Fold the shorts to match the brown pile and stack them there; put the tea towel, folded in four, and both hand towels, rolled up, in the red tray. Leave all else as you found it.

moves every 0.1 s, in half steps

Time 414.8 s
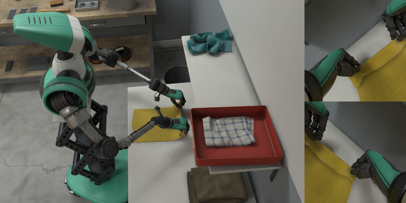C548 R526853508528596511593471521001t516536626i521552626m503553627r488547621l473549609e430796440 L525853551528596492405529513000t516462626i523447626m503449626r488453621l473451609e420798607

R476494498497500480500e465516489 L477494501502500480500
R472498499499500479500e461518490 L473498501502498480500
R468502500500500481500t501522493 L470502500504498482500i497512495
R470502498499500484500 L472504499502500482500
R482502498499500490500 L484502501501500489500i497513495
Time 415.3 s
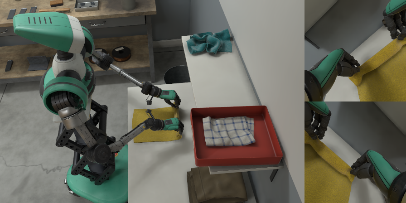C548 R520852508544589510587455521001t516536626i521552626m503553627r488547621l473549609e419801438 L518852551545589494412545514000t516461625i522446627m503449626r488453621l473451609e409804607

L494502502501500496500
R500502500m501491496
hold
hold
Ri499490496
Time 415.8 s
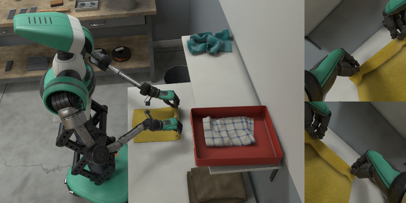C548 R519852508545589510586454521001t516536626i521552626m504553628r488547621l473549609e418801438 L518852551546588494413547514000t516461625i522446627m503449626r488453621l473451609e407804607

R499500498499500498500 L498500501
R495500497499500496500 L494500502501500497500
R489502498499500492500 L490502501501500491500
R482502498499500485500 L482502502502500487500e468512494
R477504499498500482500 L475504502502500482500e458516489
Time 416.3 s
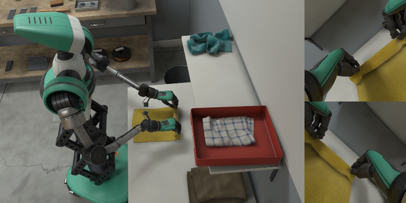C548 R517852508551586509583448522001t516536626i521552626m504553628r488547621l473549609e414803438 L515852551551586495416552515000t516461625i522446627m503449626r488453621l473451609e403806606

R475506500499498479500 L475506502503500478500e451520479
R476508498499500479500 L475510502503500478500
R475512496499500479500 L477512501502500480500
R476514498500498481500 L477514501501500483500
R480514498499498485500 L479514501502500487500m501506497
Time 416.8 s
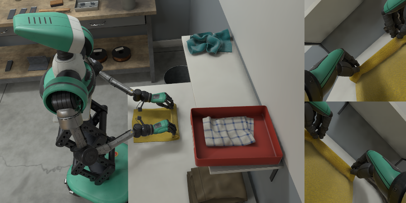C548 R511853507566575510572434523001t516537626i521552626m504553628r488547621l473549609e403807441 L510854550566575496427566516000t516460625i522446627m503448626r488453621l473451609e391810600

R487510498501500491500 L485512501501500491500e482504489
R493506498501500496500 L492508503500500494500e491502492
R497504499 Le497500499
hold
L503500501
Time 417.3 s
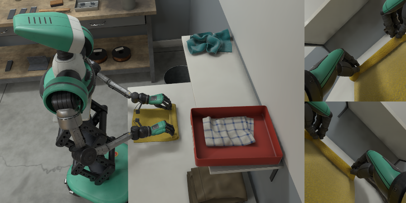C548 R509855507569572510568431523001t516537626i521552626m504553628r488547621l473549609e401808442 L507856550570571496430570517000t516460625i522446627m503448626r488453621l473451609e389811598

hold
hold
R499504498 L501502502
R499508498 L501506502
R497512499 L499512503501500502500
R496514499 L498514501
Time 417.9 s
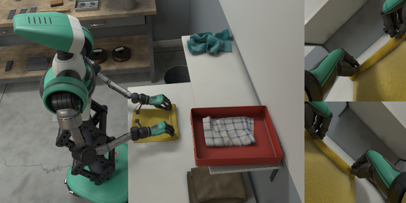C548 R509856507569572510568431523001t516537626i521552626m504553628r488547621l473549609e401808442 L507857550569572496430569517000t516460625i522446627m503448626r488453621l473451609e389811598

R491514499499500503500 L494512500501500502500
R489512498499502504500 L492510501499498504500
R490510497499502504500 L492510501
R495508497499500504500 L494506502501500504500
L496504501501500504500
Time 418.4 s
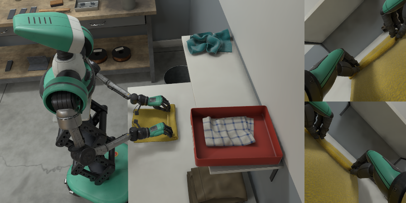C548 R506859507567574510570433523001t516537626i521552626m504553628r488547621l473549609e400808442 L505860550568573496428567517000t516460625i521446627m503448626r488453621l473451609e388811598

L501502502
hold
hold
R500500500500502513500i500491497 L500500500500498513500l500499500
R498498501498504524500t500514495i500496498m500497497r499505501l499505501 L499498498499496523500t500490496i499507498m501500499r499494501l499495500
R496494501497504528500t500500498i500508501m500508498r500510500l498512501 L497492497499498528500t500504498i500493500m500490499r499487501l498485501
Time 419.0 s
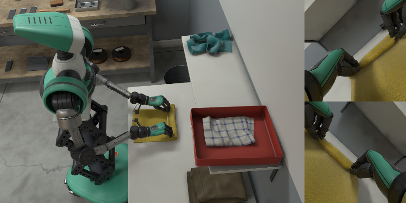C548 R506859508560579508576439523001t516536626i521552626m504553627r487548622l473550610e400808442 L505860550561579497422561516000t516460625i522446627m504448626r487452622l473450609e386812596

R496494501499502528500t499489498i500515500m500512499r499520501l499518500 L496492495499498528500t499514499i500487499m500487500r500483501l499480500
R496494501500502530500t499488499i500517500m501515499r500516501l500516499 L497494497500498530500t499515499i499485499m500488499r500483500l500483500
R496492501500500530500t499488499i500514498r501509500 L497494497498500530500t499513500i499490497m500490500r501490499l501491499
R498490501501500529500t500495500i500506498m500505499r501505499l501506499 L499490496498500530500t500505500i500494499r500494499l501496499
R501490502501502529500t500499500i500501499 L501488497497500528500
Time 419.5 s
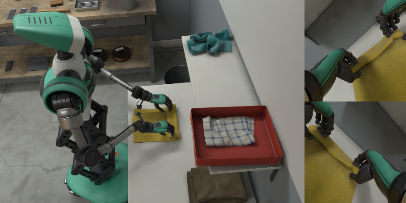C548 R504858508538592507590462522030t515524624i521569625m504569625r488566622l472570609e407804437 L503859549538592496409538514029t515476624i521432625m504432625r487432622l472430609e396808605

R504488501500500530500 L503486497497502528500e549478526
R507486502501500527500 L506486498497502528500i500501500
R504490501502500518500 L506490500498500518500i500501500
L502496499498500507500
hold
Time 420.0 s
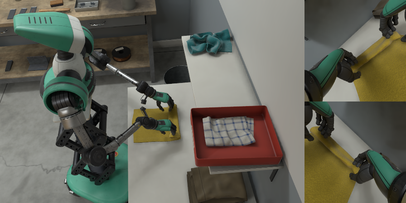C548 R504856508520598507595479522029t515524624i521569625m504569625r488569621l473571609e415801435 L503857549520598494403521514029t515476624i521431626m504431625r487431621l472429609e404804609

hold
hold
hold
R503498501499500503500 L502500499501500502500
R508492499500500513500 L507492502499500511500
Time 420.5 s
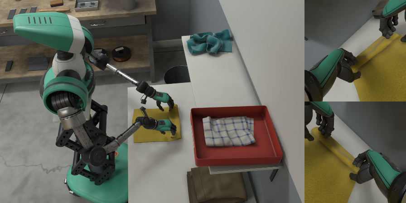C548 R504856508519598507595480522029t515524625i521569625m504569625r488569621l473571609e416801435 L503857549520598494403520514029t515476624i521432626m504431625r487431621l472429609e405804609

R516486499501500523500 L515486501497500522500
R525484498499500528500 L526484502499502528500
R534488501499498528500 L534488499500504530500
R541494503499498528500 L540494501500502530500
R541500503499498528500e561478532 L542500500499502528500
